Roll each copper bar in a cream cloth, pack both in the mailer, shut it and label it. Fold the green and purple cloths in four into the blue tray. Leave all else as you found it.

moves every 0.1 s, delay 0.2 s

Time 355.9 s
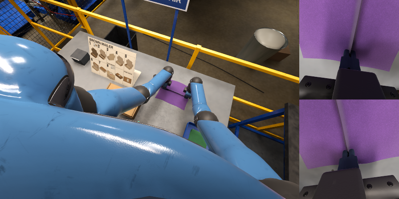C567 R576721352500600500544500590002e564630279 L531720374500600500456500410002e488631313

R498468497500499500500 L497468496
R497469497499498500500 L497469495499498500500
R497470497499497500500 L495470494499497500500
R496471498499495500500 L492472491500495500500
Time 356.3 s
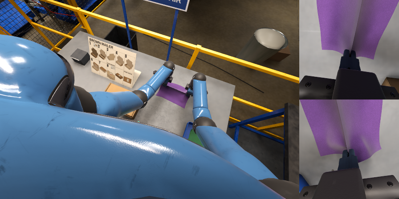C567 R576707352500600501542499591002e563635274 L531707373500600500457500410002e485635309

R494474499499492500500 L489474487500492501500
R492480501500490500500 L486480483499489501500
R490486502500488500500 L483487481499488500500
R489492503500487500500 L482493480500487500500
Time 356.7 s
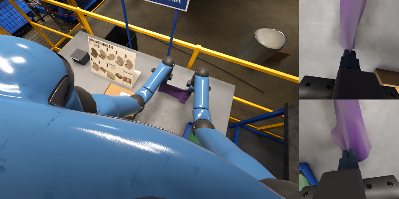C567 R574695350500600500535500594002e562636271 L527694369500600500465500406002e481639303

R488496504500486500500 L483496481500486500500
R487498505500486500500 L484498482499486501500
R486499506500486500500 L484499482499486501500
R486499506500486500500 L485500482500486500500
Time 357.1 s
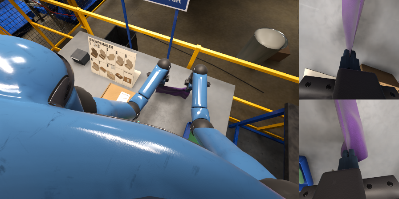C567 R569691352500600500516500599002e560635273 L520690360501600500484500401002e474643296

R485499505500487500500 L485500482500486500500
R484499505500487501500 L486499482500486500500
R484499506500486501500 L487499482500487500500
R483499507500486500500 L487500483500487500500
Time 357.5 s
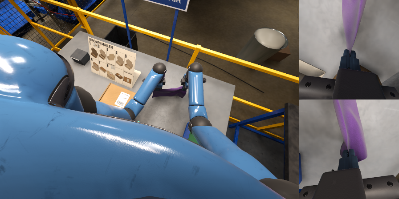C567 R563690354500600499495501600002e558634275 L513690352500600499505499400002e469646288

R482500506500486500500 L487500483499486500500
R481500506501486500500 L487500483499486500500
R481500506501486500500 L488500483500486500500
R480499505500486500500 L489500484500486500500
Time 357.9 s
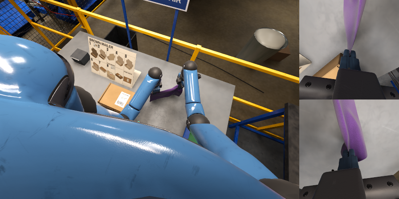C567 R555690357500600499473501596002e555632278 L507689344501600499526499403002e463648280

R479499504500487500500 L489500484500486500500
R478500505500487500500 L489501484500486500500
R477500505500486500500 L489501484500487501500
R476501504500486500500 L490501485500487501500
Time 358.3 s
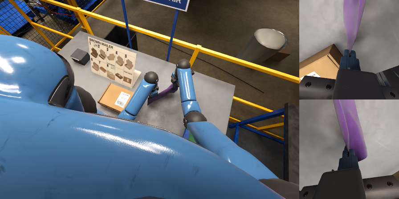C567 R546690360500600499454500589002e551630280 L502689337501600500546499411002e458649273

R476501504500486501500 L490501485499486500500
R475501504500486501500 L490501485499486500500
R475501503500487500500 L491501486500486500500
R474501503501487500500 L491501487500486500500
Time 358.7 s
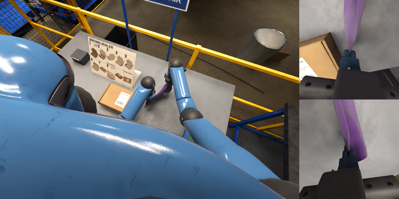C567 R536690362500600499436501577002e547628283 L498690330500600500564499423002e454649266

R473501502500486500500 L491502487500486500500
R473502502500486500500 L491502488500486500500
R473501502500486500500 L491502488500487500500
R474502501500488501500 L492502490500488500500
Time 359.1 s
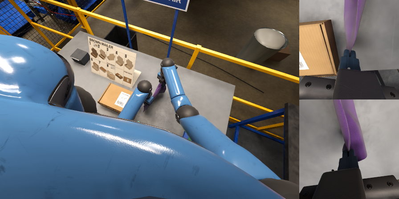C567 R524691363500600499421501562002e541624286 L494690324501600500579499439002e450648260

R478501501501490501500 L494502492500490500500
R484501500501492500500 L495501494500492500500
R489500500500495500500 L497500496500495500500
R495500500
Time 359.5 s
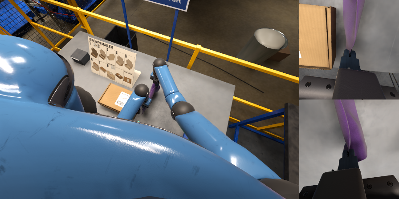C567 R513692363500600499411500546002e536621288 L490691320501600500589499454002e447647254

R499500500500499500500 L500500499500499500500
hold
L500500500
hold
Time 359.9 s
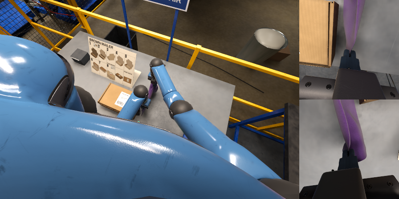C567 R510692364500600499409501542002e534619289 L489692319501600500591499458002e446647253

hold
hold
hold
hold
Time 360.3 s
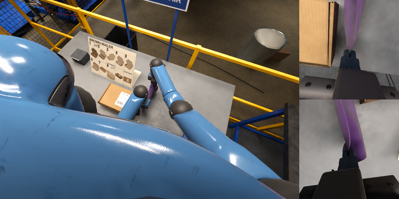C567 R510692364500600499409501542002e534620289 L489692319501600500591499458002e446647253

B496497500
B489490500
B481482500
B474475500
B468470500
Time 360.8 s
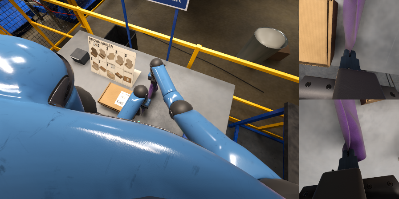C567 R510693363501600499409501542002e535619287 L490692318501600499591499458002e446647251

B465467500
B463466500
B463466500
B466467500
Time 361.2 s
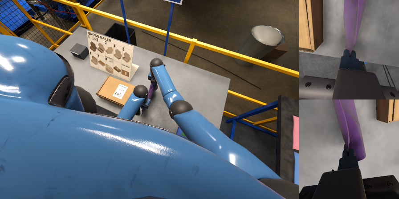C567 R510692364500600499409500542002e534619289 L489692319501600500591499458002e445647254

B470471500
B475476500
B481483500
B489490500
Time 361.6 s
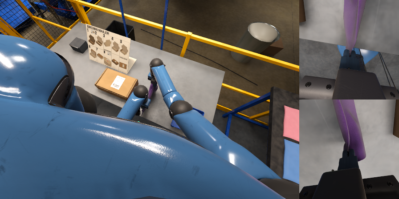C567 R510692364500600500409500542002e534620290 L489692319501600500591499458002e446647254

hold
hold
hold
hold
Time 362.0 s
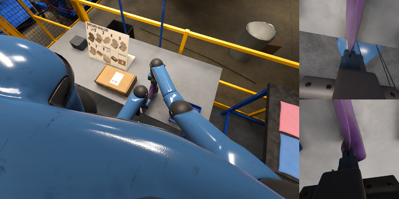C566 R510692364500600500409500542002e534620290 L489691320501600501591500458002e445647255

hold
hold
hold
hold
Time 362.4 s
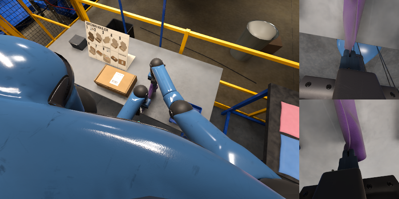C567 R510692363500600499409501542002e534619288 L489692319501600500591499458002e446647253

hold
hold
hold
hold
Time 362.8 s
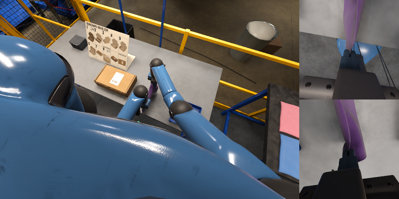C567 R510692363500600499409501542002e534620289 L489692319501600500591499458002e446647253

hold
hold
hold
hold
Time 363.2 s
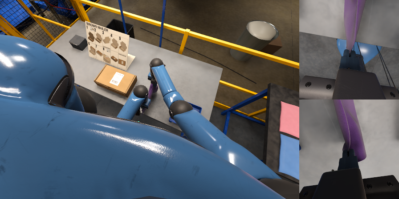C567 R510692364500600499409501542002e534620289 L489692319501600500591499458002e446647253

hold
hold
hold
R502501499 L502502499
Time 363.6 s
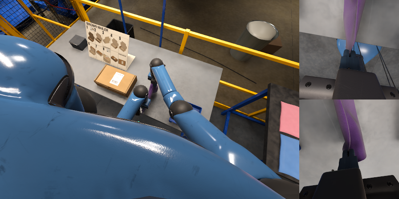C567 R510692363500600499409501542002e534619289 L489692319501600500591499458002e446647253

R504503498501500501500 L504505498501500501500
R507506497501500502500 L507507496501500502500
R509508496501500503500 L509509495501500503500
R510508496502500503500 L511510495501500503500
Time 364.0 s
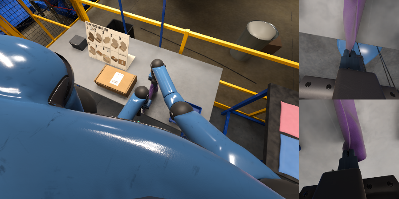C567 R511693363499600500409499542002e535621288 L491693318500600501591501458002e445647253

R511509495502500503500 L512509494501500503500
R511509495501500503500 L511508494501500503500
R512509495501500503500 L511508495501500502500
R512509494501500503500 L512509495501500502500
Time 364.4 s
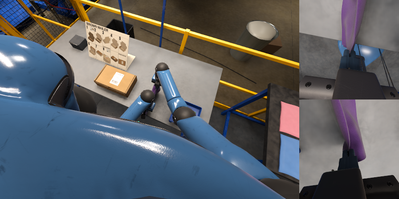C567 R516697361495600502409494542002e538626284 L495697316494600502591506458002e444647256

R512509494502500503500 L512509494501500502500
R511509495502499502500 L511508494501499502500
R511509495501499502500 L511509495501499503500
R511509495501500503500 L512509495501500503500
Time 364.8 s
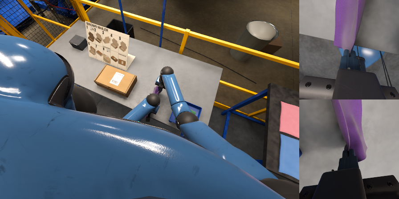C567 R521702358490599504410489542002e543630279 L500702313491600504590510459002e445648259

R511510494501500503500 L511509495501500502500
R512509495501500503500 L511509495501500502500
R511509495501500503500 L511509495501500503500
R511510495502500502500 L511510494501500503500
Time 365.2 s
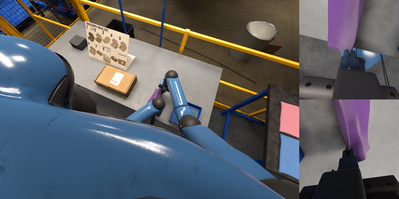C567 R526706356486599506410485541002e546633276 L505706311487599506590514459002e447648263

R511510495502500502500 L510510495501500502500
R510510494501500502500 L510510495501500502500
R510510495501500502500 L511510495501500502500
R510511495501500502500 L511510495501500502500
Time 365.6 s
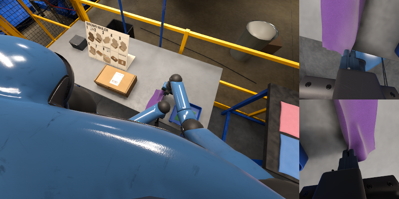C567 R531710354483598508411481541002e549636272 L510710309483598507589519459002e450649266

R511511495501500502500 L510510495501500502500
R510511495501500502500 L510511495501500501500
R510511495 L510511495501500501500
R510510496501500501500 L509509496
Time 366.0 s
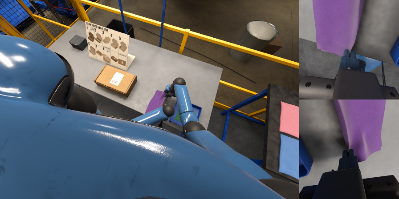C567 R536715352480598509411478541002e552637270 L515715307479597509589522460002e454649268

R508508496 L508508497
R505506497500500501500 L506506497500500500500
R503503499 L503504498
R502501499
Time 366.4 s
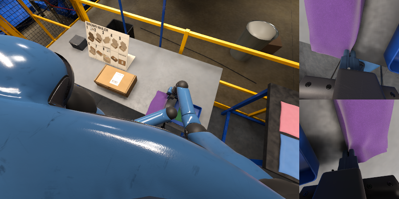C567 R539719350478597510412476540002e553638268 L519719305479597510588524460002e458649270

hold
R500500500
hold
hold
R499500499 L500500498500500501500
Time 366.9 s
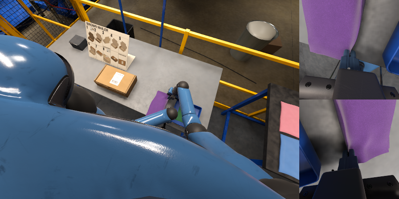C567 R540720350478597510412476541002e554638268 L519720305479597510588523460002e459649270

R498500498 L499499497
R498500497 L499499497
R499499496501499500514 L499499496500500500514
R499499497501499500506 L500500496500500501506
R500500498500500500513 L501500498500500501513
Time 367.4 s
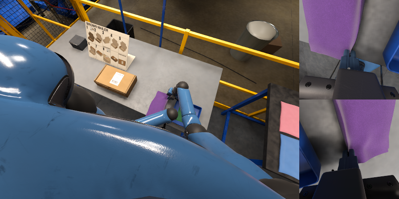C567 R540720349478597510412476541002e554639267 L519720304478597510588524460002e458649270

R502500499 L502499499
R503500499500500500511 L502499499500500499505
R503499499 L503499499
R503498498500500499519 L504499498500500499513
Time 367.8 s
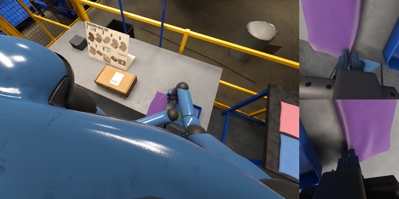C567 R540720348478597510412476540006e554639266 L519720303477597510588525459006e459649270

R503497498499500498500 L504497498499500499500
R503495498499500498500 L503494498499500498500
R503485499498501497500 L503485499499501496500
R503476498498502496504 L501477500498502496503
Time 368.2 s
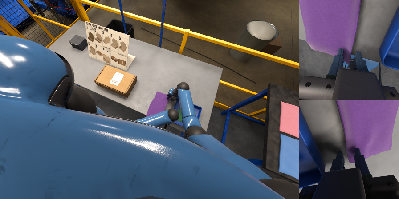C567 R541719348480597510411477540026e554640265 L521719302479597509588523459026e459649271

R503475496498506497500 L495475503499506497500
R504479493498510499500 L489478506500510499503
R504483493499513501500 L487483509501513500500
R503488491499515502504 L486488511502515500500
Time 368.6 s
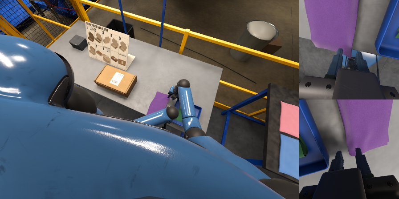C567 R543711346484598508412483545030e554641262 L521710303485598508587518455029e455649269

R502493491500515502500 L486493512502516501500
R501496490501515502500 L486496512503516502504
R499498490501514503500 L488498512504515502500
R497499490502514504505 L489499512504515502500
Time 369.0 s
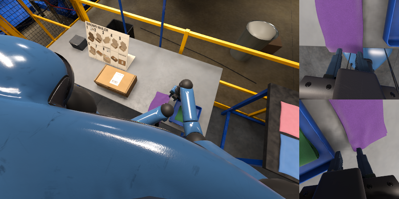C567 R544705343484598511424481563034e554643257 L515705307487598514575519437032e450649266

R497499491503515504500 L489498513504515502500
R497498491503514504500 L490498513505515502504
R495499490504514504500 L492499512505514502500
R494500490504514504503 L492500512506514502500
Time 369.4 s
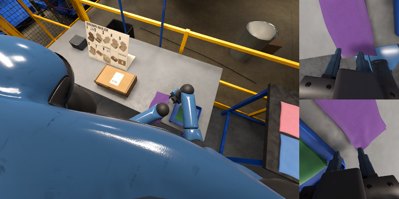C567 R543704339482597518442475577039e554646248 L510704313488597522558525422037e445648264

R494499491504514503500 L493499512506515501500
R493499491504514503500 L493499512505515501504
R493500490505514503500 L494499512506514501500
R493500491505514502504 L495500511506514501500
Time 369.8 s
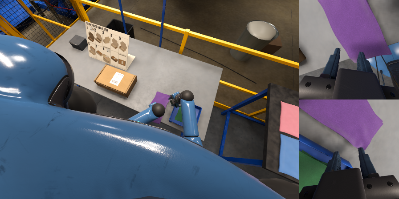C567 R541704334482594527461468586042e554648239 L506704318492594532538532414041e441647261

R492500492505514502500 L496500510506515500500
R491501492505513502500 L496500510506515500503
R490502492505513502500 L497501510506515500500
R490502492505514502503 L498502509505515499500
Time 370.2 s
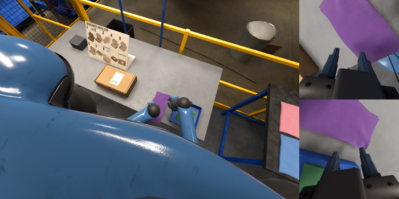C567 R538704330486591538482460590046e554649229 L504704323499591541518540410045e436646257

R490502493506514501500 L498502508505514499500
R489502494506513501500 L498502508506514499503
R489504494506513500500 L499503508506515498500
R489504494506514500503 L499504507506515498500
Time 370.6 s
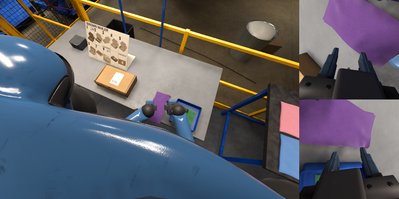C567 R533704327493588548502452588049e555649221 L503704328510588547498547412048e433644252

R489504494505514500500 L500504506506514498500
R489504496505513499500 L500504505505514497503
R489504497506512499500 L500503505505513497500
R491503497505510500500 L501503504505511498500
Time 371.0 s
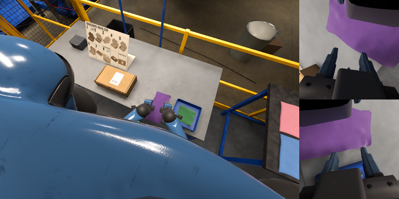C567 R528706325503583556520445581052e557649219 L502706331524583551480555419051e432643246

R493502498503507500500 L501503502503508499500
R496502499502505500504 L500502502502505499500
R498501500
hold
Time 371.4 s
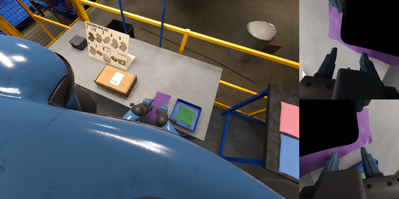C567 R524708323513579560531439573052e557649220 L503708333535579551469561427054e434642242

hold
R500500499500500500497
hold
hold
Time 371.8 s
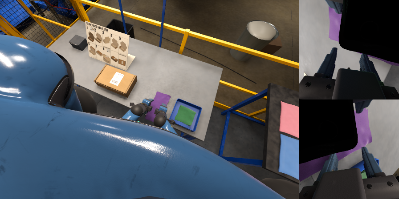C567 R524708323514578561532438572056e557649221 L503708333536578551468562428054e435642241

hold
B499500500
B490499500
B476497500
L499498497 B462495499
